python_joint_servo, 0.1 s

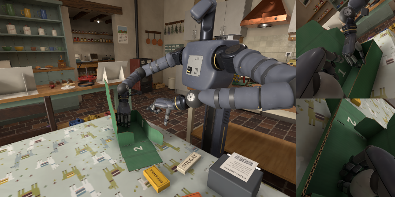R joints 61 37 -81 90 87 -47 -34, 517 -60 18, 2 3 -100, 20 98 3, 6, tips 16 38 124, 20 61 126, 4 57 125, -12 57 121, -28 60 109. L joints 54 72 -83 133 38 -14 27, 409 113 127, 26 -39 -88, -49 74 -47, 72, tips 15 12 123, 15 -105 124, 6 -44 75, -10 -40 66, -22 -39 59. Torso joints 652. Base. Camera 699 727 433, -35 -88 -30, -93 38 -1
right.servo_j([1.064, 0.639, -1.412, 1.577, 1.521, -0.825, -0.595])
right.gripper.move(0.006)
right.move_thumb(0.016, 0.038, 0.124)
right.move_index(0.020, 0.061, 0.126)
right.move_middle(0.004, 0.057, 0.125)
right.move_ring(-0.012, 0.057, 0.121)
right.move_little(-0.028, 0.060, 0.109)
left.servo_j([0.948, 1.260, -1.454, 2.316, 0.667, -0.245, 0.469])
left.gripper.move(0.072)
left.move_thumb(0.015, 0.012, 0.123)
left.move_index(0.015, -0.105, 0.124)
left.move_middle(0.006, -0.044, 0.075)
left.move_ring(-0.010, -0.040, 0.066)
left.move_little(-0.022, -0.039, 0.059)
torso.move(0.652)
base.move(0.000, 0.000, 0.000)

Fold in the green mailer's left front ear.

right.servo_j([1.041, 0.633, -1.432, 1.546, 1.516, -0.827, -0.622])
right.gripper.move(0.007)
right.move_thumb(0.014, 0.034, 0.125)
right.move_index(0.021, 0.054, 0.125)
left.servo_j([0.981, 1.258, -1.482, 2.301, 0.705, -0.234, 0.442])
left.gripper.move(0.065)
left.move_thumb(0.015, 0.004, 0.125)
left.move_index(0.015, -0.099, 0.126)
torso.move(0.651)
